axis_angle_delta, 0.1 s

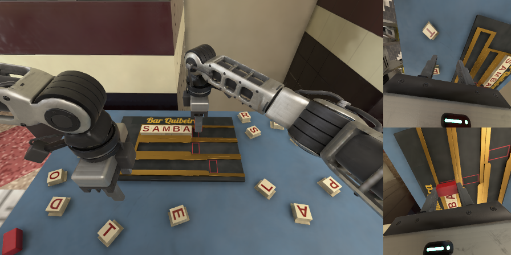R 536 -22 63, 0 0 -100, -100 1 0, 45. L 298 145 122, 0 0 -100, 100 -1 0, 48. Base. Head 0 46. Camera 121 0 468, 70 0 -72, 0 -100 0

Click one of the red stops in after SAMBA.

right position: 0.0 0.3 -1.4; rotation: 0.36 -0.70 -0.61 0.1; gripper: 3.4
left position: 0.0 0.0 0.0
base: 0.0 0.0 0.0
